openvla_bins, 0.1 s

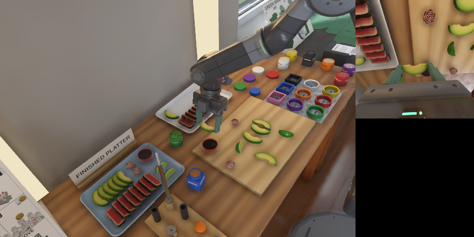R 107 22 887, 1 83 56, 73 38 -57, 69. Base. Camera 693, -12 -74 -67

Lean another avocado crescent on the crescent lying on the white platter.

116 119 140 122 125 133 154 128 128 128
